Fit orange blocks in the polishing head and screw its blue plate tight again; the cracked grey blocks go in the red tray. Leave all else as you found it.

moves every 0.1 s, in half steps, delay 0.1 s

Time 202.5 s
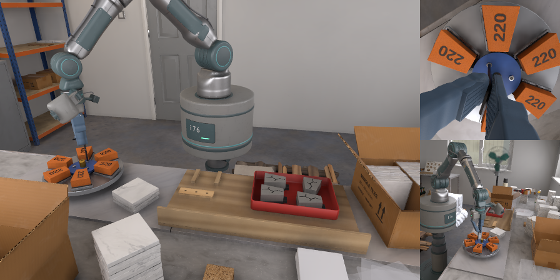C525 R392608472501600498538498408004e447481521

R500500508499618502500
R502500509499618502500
R504500507499618502500
R504500507500618500500
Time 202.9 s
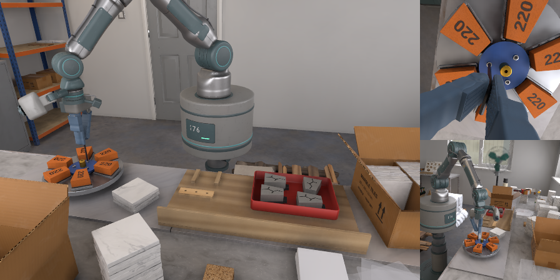C525 R392608473499600498459498409004e447480521

R507500506500618500500
R507500506498618499500
R509500504500618500500
R509500504500610500500
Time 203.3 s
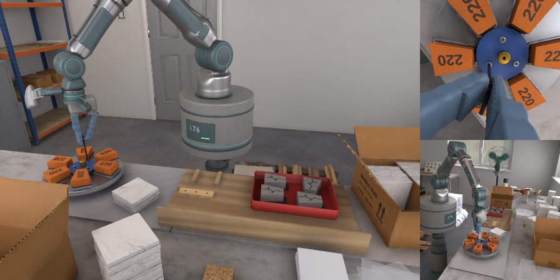C525 R392608474498600499406498467004e448480521

R508500502500572500500
R504500501500532500500
hold
R502500501500500500500
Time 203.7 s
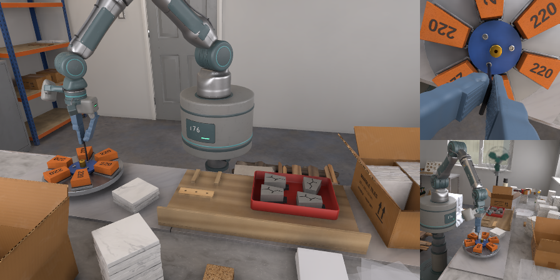C525 R393608475498600501400498510004e448480521

R504500501
hold
R504496501500496500500
R502486501500492500500
